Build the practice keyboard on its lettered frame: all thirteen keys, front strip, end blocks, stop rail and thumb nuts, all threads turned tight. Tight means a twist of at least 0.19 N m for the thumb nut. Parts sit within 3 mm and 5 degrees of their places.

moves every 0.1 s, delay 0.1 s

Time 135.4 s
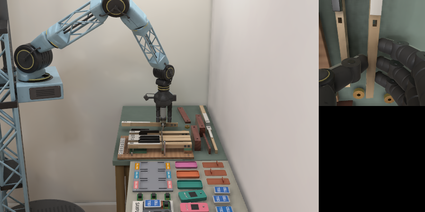C518 R508688757501600505505495600007t500484675i530515678m500514678r470514678e456530705

R508460476501499500500e478483472
R512466465501498501500
R515478455501497501500
R517490450501497501500
R517501450501497501500
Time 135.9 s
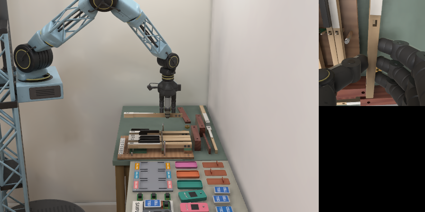C518 R513672741500600506501494600007t500484675i530515678m500514678r470514678e445523691

R517507453500497500500
R513514461500498500500e501519476
R509518473
R505517485500499500500
R502513494
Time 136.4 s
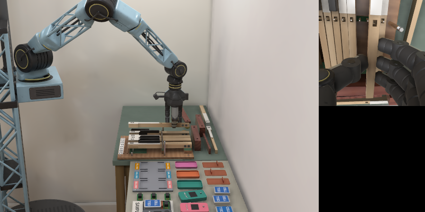C518 R520677721499600507497493600007t500484675i530515678m500514678r470514678e444531676

hold
hold
Ri500484493r500485494
hold
R500500500
R500503500
